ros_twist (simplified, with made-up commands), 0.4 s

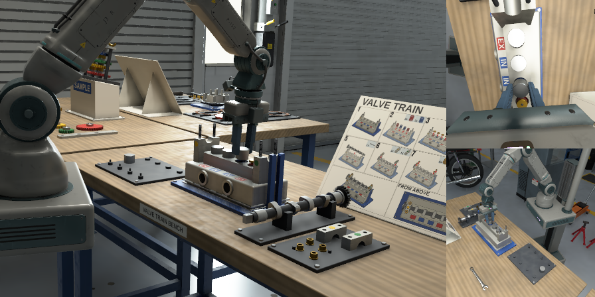R 564 131 953, -3 7 -100, 94 33 -1, 32. Base. Camera 50 -1123 1244, 34 92 -21, 94 -34 4

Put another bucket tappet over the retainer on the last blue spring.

twist: {linear: {x: -0.001, y: -0.002, z: -0.019}, angular: {x: 0.00, y: 0.00, z: 0.00}}
gripper: {position: 0.000}
cmd_vel: {linear: {x: 0.000, y: 0.000}, angular: {z: 0.000}}
